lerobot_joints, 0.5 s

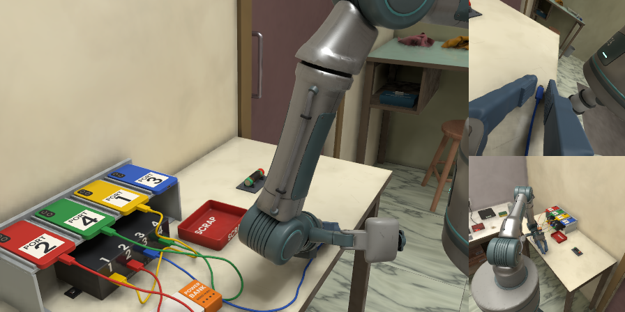R joints -62 72 91 -30 77 -21, 307 264 21, 8 -88 -46, -97 -18 18, 19. Torso joints 305. Camera -64 947 526, 61 -67 -41, -74 -67 -1
{"j1.pos": -62.0, "j2.pos": 71.8, "j3.pos": 91.0, "j4.pos": -29.9, "j5.pos": 77.0, "j6.pos": -21.1, "grip.pos": 21, "t1.pos": 305.5}

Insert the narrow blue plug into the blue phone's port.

{"j1.pos": -62.0, "j2.pos": 72.2, "j3.pos": 90.8, "j4.pos": -29.9, "j5.pos": 76.6, "j6.pos": -21.2, "grip.pos": 9, "t1.pos": 305.1}
